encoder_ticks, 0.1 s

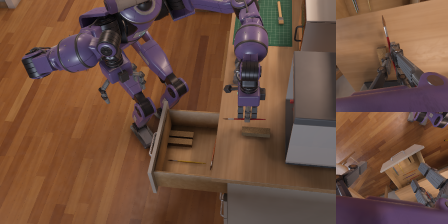R joints 152 105 -80 115 -63 110 -133, 485 -310 993, 0 0 -100, 0 100 0, 128. L joints 140 51 -98 67 -71 80 -87, 761 65 810, 4 -3 -100, -75 66 -5, 7. Torso joints 202. Camera 1493 -649 2124, -56 28 -77, 57 82 -11
3778,3237,1140,3355,1332,3300,540,128,3640,2624,938,2809,1238,2964,1053,7,202

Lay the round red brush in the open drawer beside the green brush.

3778,3237,1140,3355,1332,3300,540,128,3647,2582,951,2821,1228,2947,1102,6,202
